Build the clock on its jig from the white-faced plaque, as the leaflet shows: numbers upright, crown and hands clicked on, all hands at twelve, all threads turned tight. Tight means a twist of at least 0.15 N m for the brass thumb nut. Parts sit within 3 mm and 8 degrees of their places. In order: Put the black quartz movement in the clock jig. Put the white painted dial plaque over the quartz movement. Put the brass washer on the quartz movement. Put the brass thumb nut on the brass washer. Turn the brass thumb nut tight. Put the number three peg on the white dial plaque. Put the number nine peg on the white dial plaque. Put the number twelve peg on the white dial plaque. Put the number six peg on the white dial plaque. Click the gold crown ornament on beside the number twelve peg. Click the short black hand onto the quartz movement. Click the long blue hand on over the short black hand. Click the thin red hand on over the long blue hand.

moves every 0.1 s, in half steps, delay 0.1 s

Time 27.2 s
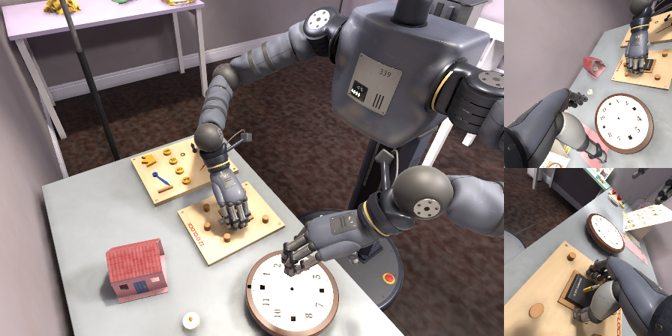C542 R485672398500600500553500415071t515503624i521590626m504590625r488590622l472591609e476624496 L526626333500600501600500495096t515512623i521394624m504394625r487393622l472396602e628583314

R502432500i500511500e482468501 L490562453530490502500t500488503i500507502m500505500
R502422498500502500500 L486596443538486501500t500499500i500502500m500503500
R504426494500508498500 L487620439542484501500m500502500
R511450487497524492500 L487612441540486501500e474542500
R518474479495540488500 L490586447532488502500
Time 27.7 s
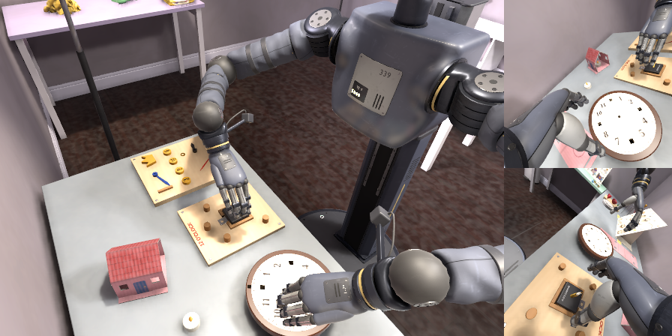C542 R486655398500600500550500413094t515492624i521602626m504601625r487602622l472601604e472617496 L523646322498595530600501505092t515506625i521400625m504399625r488398622l472399604e627591314

R526492474493552485500 L492552467520492502500i500499500
R533498468491562485500 L497524486510496501500
R537500467491566483500 L498506496504498500500
R537500467491566481500
R535500467491566481500
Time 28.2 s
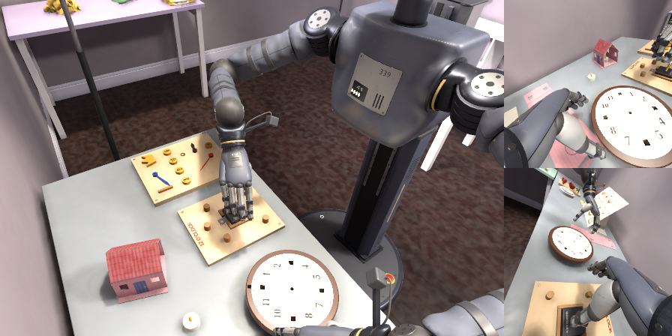C542 R493652390511599490501490401094t515492624i521602626m504601625r487602622l472601604e474621496 L522660314495588547599500511094t515508624i521398625m504399625r488398622l472399604e622598314

R533502466491566483500
R535502467491566483500
R535500465491568483500
R535500465491568483500
R537504467491566483500
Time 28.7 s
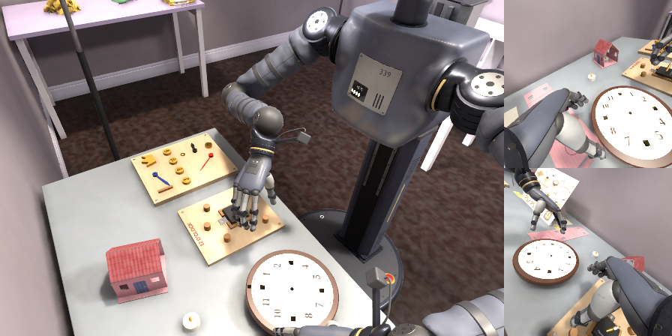C542 R502652381516595475446487417094t515492624i521602626m504601625r487602622l472601604e485637485 L522659314495588547599500511094t515508624i521398625m504399625r488398622l472399604e622598314

R537522467491566483500
R537540467491566483500e581550434
R535538469493562483500e579538438
R530526472495552488500e571526443
R521512482497534492500e547514462
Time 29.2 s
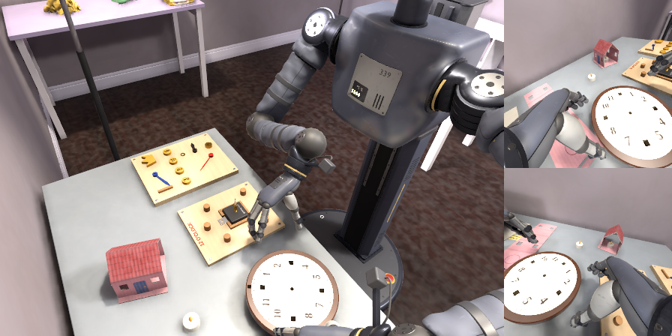C542 R513658370510590457404496471094t515492624i521602626m504601625r487602622l472601604e505651467 L522659314495588547599500511094t515508624i521398625m504399625r488398622l472399604e622598314

R511504491498518496500 L500500500
R502500498498508498500
R500500500
hold
hold
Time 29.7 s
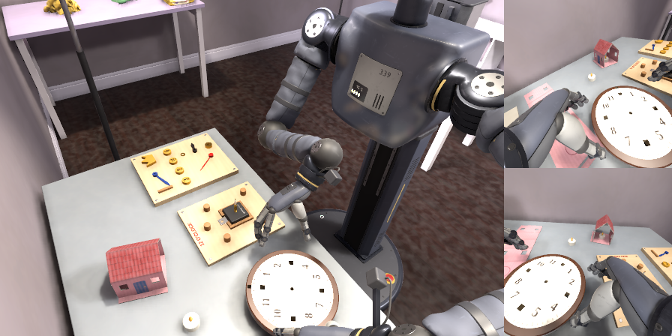C542 R515659367505588453401500489094t515492624i521602626m504601625r487602622l472601604e513653461 L522659314495588547599500511094t515508624i521398625m504399625r488398622l472399604e622598314

Lm500501500
Lt499501500i498499500m500515499r500508501l500502501
Lt500503499i496497499m500539486r500536494l502520506
Lt500504499i495497499m501551464r501555472l506550496
Lm502538453r503548448l507558469
Ll504537452
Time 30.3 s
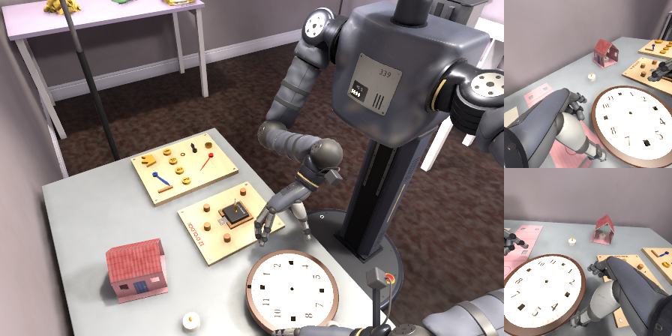C542 R515659367505588453401500489094t515492624i521602626m504601625r487602622l472601604e513653461 L522659314495588547599500511075t515511623i517395624m505448599r489448604l476438606e622598314

Lr501505479l501511465
Lm501501496r500500492l500499483
Lr500499496l501500497
Rm500499500 Lm500500499r500499497l501500498
Rt500499500i498501499m500485499r500493500l500499501 Lr500500498l500500499
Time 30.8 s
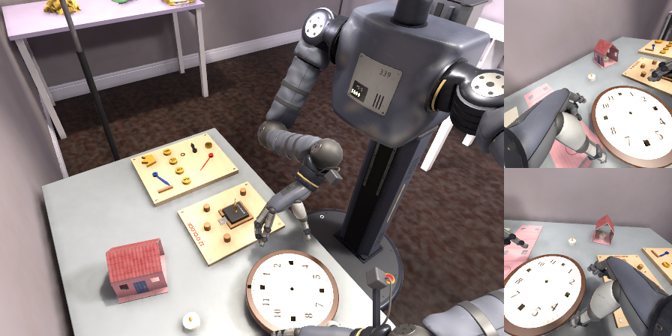C542 R515659367505588453401500489094t515492624i521602626m504601625r487602622l472601604e513653461 L522659314495588547599500511072t515512623i516395624m507456575r490460568l479462561e622598314

Rt500497500i496503499m501458484r500463493l502480506
Rt500496499i495504498m502447461r502443471l505451497
Rm502463455r503452449l507442470 Ll500499499
Rm502486467r502477457l504464451
Rm501497486r501496478l502490463
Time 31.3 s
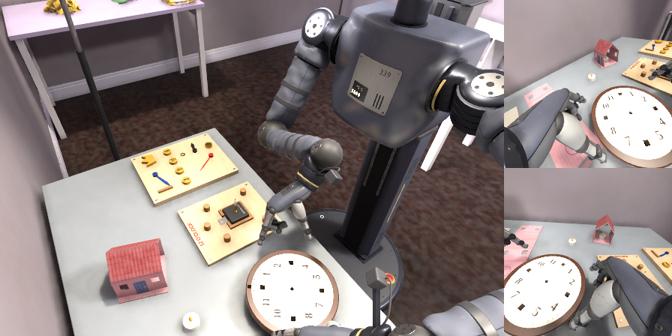C542 R515659367505588453401500489071t514489623i516605624m506545583r490541581l479541589e513653461 L522659314495588547599500511072t515512623i516395624m506456574r490460566l478461560e622598314

Rt501499500l500502485
Rr500500498l501500497
Rr500500498l500500498
Rr500500498l500500498
Rr500500498l500500498
R500502500r500500498l500500498 L500502500
R500512498 L500512502
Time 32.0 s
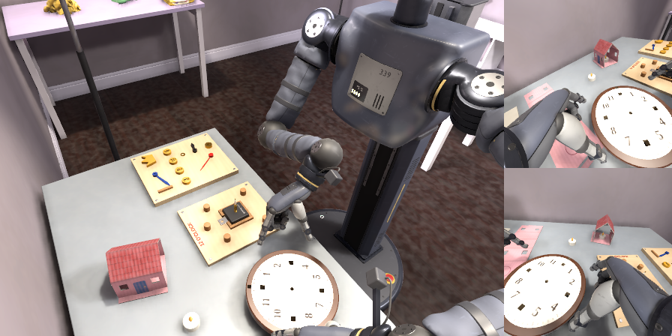C542 R515659367505588453401500489072t515487623i516605624m506543575r490540568l479539561e513653461 L522659314495588547599500511072t515512623i516395624m506456574r490460566l478461559e622598314

R500526498 L500524504
R500542498 L500540504
R500552498 L500552504
R500552500e503506518 L500552504
R500544500 L500544502
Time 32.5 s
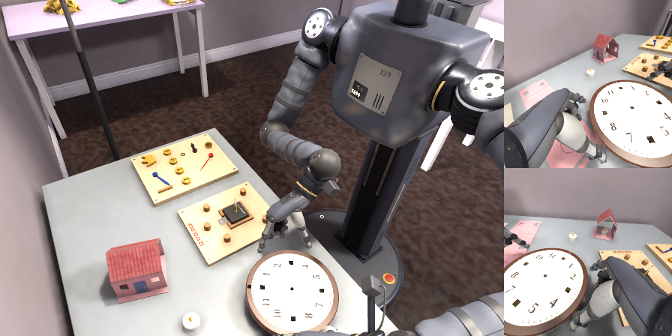C542 R516666367505588453401500488072t515487623i516605624m506543575r490540566l479539560e514655464 L522666315495588547599500511072t515512623i516395624m506456574r490460566l478461559e620602315

R500528496 L500528506
R501512490 L499512512
R501502484 L499504516
R501500482 L499502518
R501500486 L499500514
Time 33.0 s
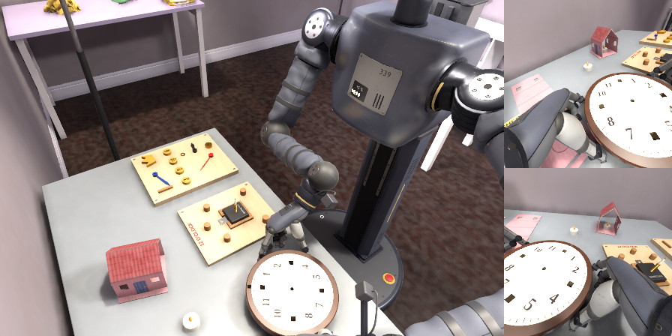C542 R516675365505588453401500488072t515487623i516605624m506543575r490540566l479539560e515655464 L521675317495588547599500511072t515512623i516395624m506456574r490460566l478461559e619605316

R503496490 L499498512
R503490492t502502501 L499490510
R500478494t503502501 L497478510e500484496
R502450496t505502501i503499501 L497452510t504499501e508474495
R502426496500498500500t506503501i504498501 L499430510t505499501i503502501e511466493
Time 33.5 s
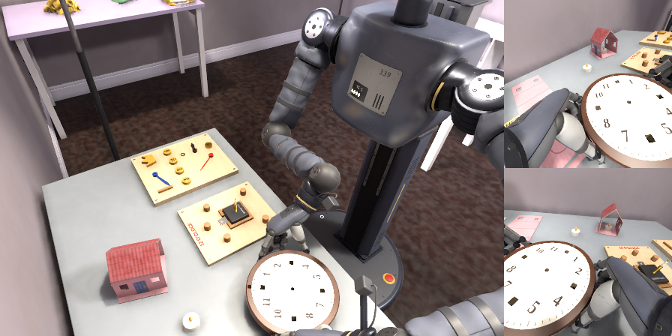C542 R516673363505588454401500489074t512486622i513607623m506543575r490540566l479539560e516655462 L521673318494588546599500512073t512513622i513393623m506456574r490460566l478461559e620603315

R498418502500496500500 L499422516500500500500t506498501i504502501
R487424513500494500500t506503501 L494426526500496500500t507498501
R469446536498486500500t507503502e458488525 L484450551502490500500t507498501i505502501
R449472558498480500500i504496502e443492566 L476474576502482500500t507498501i505503502
R436488569498476500500t507503501i504494502e441492594 L471488592500478498500t507497501
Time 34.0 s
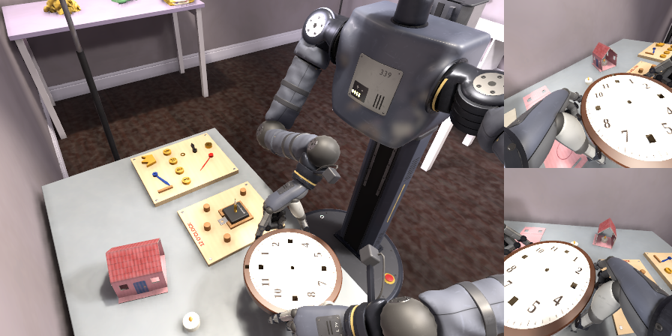C542 R512656367507589454401500484073t513487622i514607623m506543575r490540566l479539560e510651461 L520656323492589546599500517074t513514622i514393623m506456574r490460566l478461559e624595314

R434494573500474500500t508504502i504493503e446486606 L470494600500478500500
R436496573500474500500i504492503e449478612 L472498602502478500500t507497502e476516498
R438496573498474500500t508505502i504491503e455470615 L472498602502476500500t508496502i503504502e468536502
R438496573498472500500t508507503i504491503e459462617 L470498604502474502500t508495502i503505502
R436496573498472500500t509508503i504491503e465450616 L466496608500474502500t508494502
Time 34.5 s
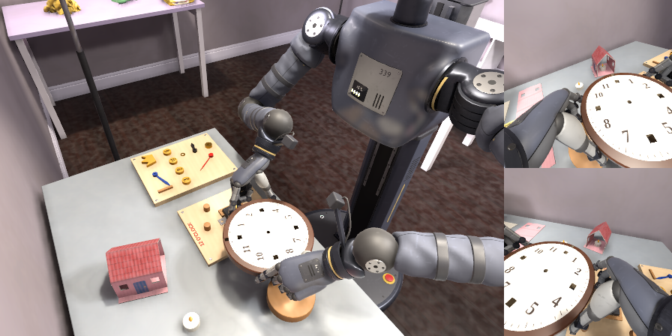C542 R495655388518589457407500462074t514485622i515604624m506543575r490540566l479539560e495647490 L512655346483589543592499538075t514515622i516393623m506456574r490460566l478461559e620596314

R436496573498472500500i504490503 L463496610500474502500
R438496571498472500500t509509503 L463494610502474502500t509493502
R443496568500472500500t508510503i504489503 L466494608502476502500i503505502
R447498562500474500500i504489503 L466496602500478502500e395552538
R463506543498482498500t508510503i504488503 L474504578500482502500t510492503e415540536
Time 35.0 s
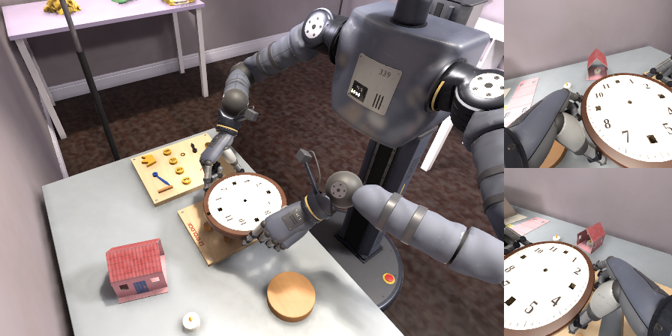C542 R478654407527589462418500442074t515485622i515604624m506543575r490540566l479539560e488630520 L504655370473589538581500558075t514514622i516393623m506456574r490460566l478461559e600610318

R482516523498488498500t507511503 L484516549500490502500i503506502
R500518506 L490520525502496502500t509491502
R508516497t508512504 L495516512
R510510495 L495508508t509490502i503506502
Rt508512503 Lt511492502
